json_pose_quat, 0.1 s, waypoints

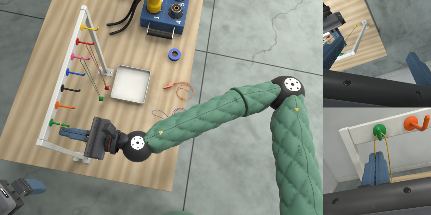R 772 -79 1220, 81 58 0, 58 -81 0, 0. L 640 48 1462, 0 0 -100, 0 100 0, 110. Camera 528 -153 1926, 15 -24 -96, -69 -72 7
{"right": {"position": [0.772, -0.079, 1.220], "rotation": [0.217, -0.673, -0.217, -0.673], "gripper": 0.000}, "left": {"position": [0.640, 0.048, 1.462], "rotation": [0.001, 0.001, -1.000, -0.001], "gripper": 0.110}}

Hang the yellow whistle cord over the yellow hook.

{"right": {"position": [0.771, -0.079, 1.220], "rotation": [0.215, -0.673, -0.220, -0.673], "gripper": 0.001}, "left": {"position": [0.641, 0.047, 1.463], "rotation": [0.001, 0.001, -1.000, 0.000]}}
